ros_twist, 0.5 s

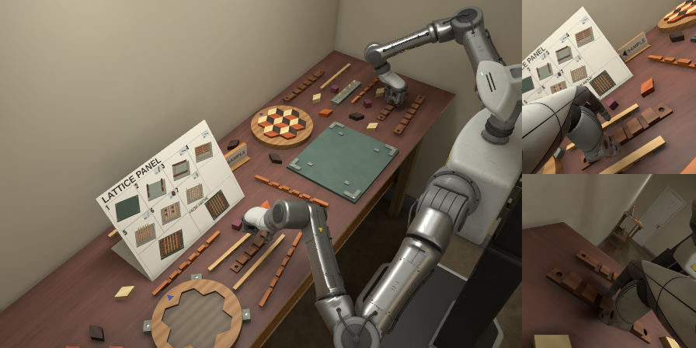R 497 -446 818, -5 0 -100, -100 0 5, 11, tips 15 30 134, 16 68 135, 7 47 78, -10 44 69. L 497 446 858, 5 0 -100, -100 0 -5, 27, tips 14 -21 134, 16 -80 135, 6 -47 80, -11 -44 72. Base. Camera -44 1077 1966, 45 -54 -71, -78 -62 -2

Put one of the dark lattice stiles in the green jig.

right_twist: {linear: {x: 0.000, y: 0.007, z: 0.069}, angular: {x: 0.00, y: 0.00, z: -0.03}}
right_gripper: {position: 0.000}
right_thumb: {thumb_x: 0.001, thumb_y: 0.007, thumb_z: -0.006}
right_index: {index_x: 0.002, index_y: -0.011, index_z: -0.010}
right_middle: {middle_x: 0.000, middle_y: 0.000, middle_z: -0.008}
right_ring: {ring_x: 0.000, ring_y: 0.000, ring_z: -0.010}
left_twist: {linear: {x: 0.000, y: 0.000, z: 0.000}, angular: {x: 0.00, y: 0.00, z: 0.00}}
left_gripper: {position: 0.027}
left_thumb: {thumb_x: 0.000, thumb_y: 0.000, thumb_z: 0.000}
left_index: {index_x: 0.000, index_y: 0.000, index_z: 0.000}
left_middle: {middle_x: 0.000, middle_y: 0.000, middle_z: 0.000}
left_ring: {ring_x: 0.000, ring_y: 0.000, ring_z: 0.000}
cmd_vel: {linear: {x: 0.000, y: 0.000}, angular: {z: 0.000}}
